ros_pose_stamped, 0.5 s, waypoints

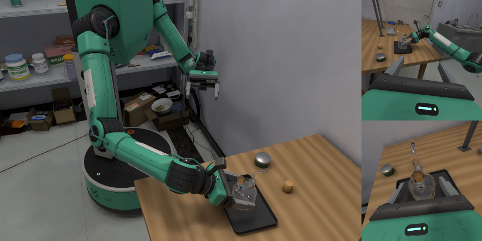R 730 -577 53, 78 42 -46, 47 -88 0, 92. L 516 -271 161, 21 -96 -20, -98 -21 0, 94. Camera 725 -1157 711, -25 77 -59, 95 32 1
right_pose: {position: {x: 0.7298, y: -0.5767, z: 0.0531}, orientation: {x: -0.828, y: -0.208, z: -0.505, w: 0.125}}
right_gripper: {position: 0.0917}
left_pose: {position: {x: 0.5162, y: -0.2714, z: 0.1611}, orientation: {x: 0.604, y: -0.487, z: 0.492, w: 0.394}}
left_gripper: {position: 0.0936}

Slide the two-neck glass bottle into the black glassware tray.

right_pose: {position: {x: 0.7065, y: -0.5888, z: 0.0741}, orientation: {x: -0.828, y: -0.208, z: -0.505, w: 0.126}}
left_pose: {position: {x: 0.5163, y: -0.2714, z: 0.1610}, orientation: {x: 0.604, y: -0.487, z: 0.492, w: 0.394}}
